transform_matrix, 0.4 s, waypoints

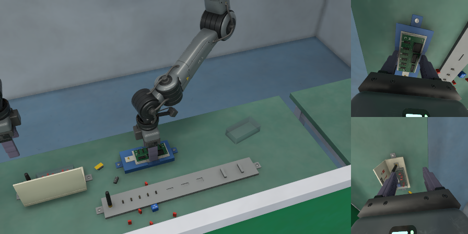R 168 -395 160, 0 0 -100, -100 -1 0, 68. L 218 3 38, 0 0 -100, 100 1 0, 58. Base. Camera 998 -157 969, -68 22 -70, 31 95 -1
right matrix: 0.005 -1.000 -0.001 0.168 -1.000 -0.005 0.000 -0.395 0.000 0.001 -1.000 0.160; gripper: 0.068
left matrix: -0.011 1.000 0.000 0.218 1.000 0.011 0.001 0.003 0.001 0.000 -1.000 0.038; gripper: 0.058
base: 0.000 0.000 0.000

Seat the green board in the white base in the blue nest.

right matrix: 0.005 -1.000 -0.001 0.168 -1.000 -0.005 0.004 -0.395 -0.004 0.001 -1.000 0.160
left matrix: -0.094 0.996 0.001 0.261 0.996 0.094 0.001 -0.014 0.001 0.001 -1.000 0.066; gripper: 0.021
